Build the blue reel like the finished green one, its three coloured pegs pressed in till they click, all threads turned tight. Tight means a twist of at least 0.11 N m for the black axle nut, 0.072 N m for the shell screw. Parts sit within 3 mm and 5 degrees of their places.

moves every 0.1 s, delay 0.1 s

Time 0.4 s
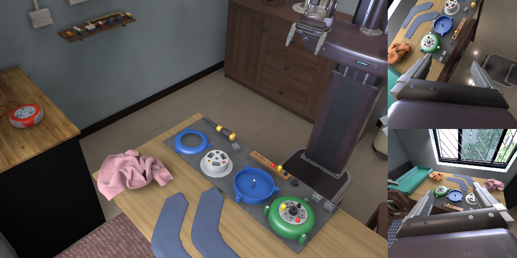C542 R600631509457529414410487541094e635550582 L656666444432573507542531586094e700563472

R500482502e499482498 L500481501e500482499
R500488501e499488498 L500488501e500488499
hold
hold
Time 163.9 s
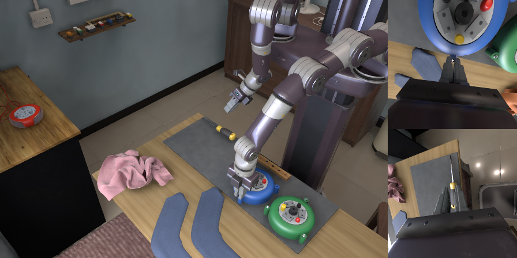C542 R541716523451587509566530569016e562598503 L546733423500600500573500432007e586623446

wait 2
L501499501
L501498500
L502498499
L502498498
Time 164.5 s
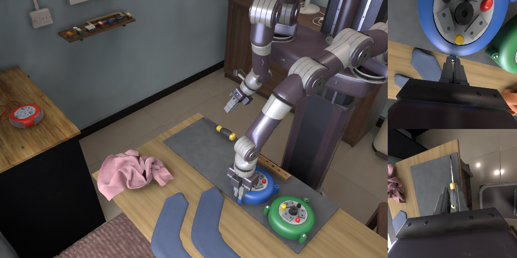C542 R541716523451587509566530569016e562598503 L547732423500600500573500432007e587622446

L501500499
L501501500
L501501500
hold
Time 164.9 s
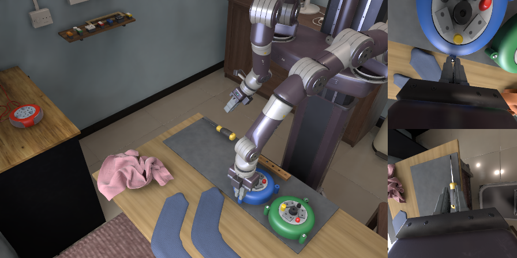C542 R541716524451587509566530569016e562598503 L547733422500600500573500432007e587623446

hold
L501499500
L501498500
L500498502
L499498504
L500500503
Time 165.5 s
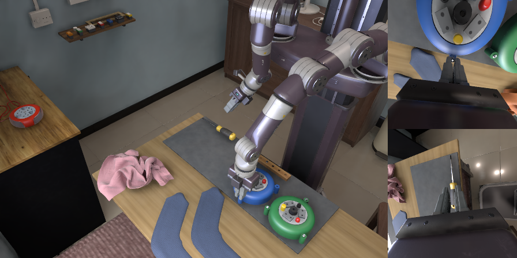C542 R541716523451587509566530569016e562598503 L547732423500600500573500432007e586622446

L501501501
L501501501
hold
hold
L501499501
